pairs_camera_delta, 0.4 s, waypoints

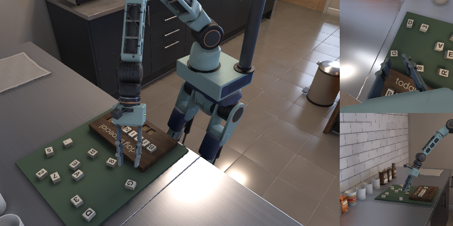R -134 150 915, -5 98 21, -100 -7 7, 40. Base. Camera 806, 1 -76 -65

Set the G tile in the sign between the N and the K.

position x=+6 y=+46 z=-14 rotation rx=-0.5 ry=+10.6 rz=+9.5 | base forward=+0 left=+0 turn_left=+0.0
